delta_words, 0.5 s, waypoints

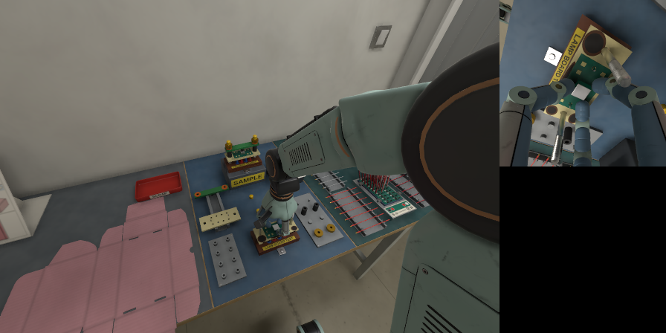R 80 540 339, 0 100 1, -35 -1 94, 24, tips 0 -20 147, 18 11 146, -17 10 147. Base. Camera 611, 0 66 75, 100 0 0

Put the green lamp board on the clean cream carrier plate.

R down 3 close 21t500508498i492496498m509495497 B500500500
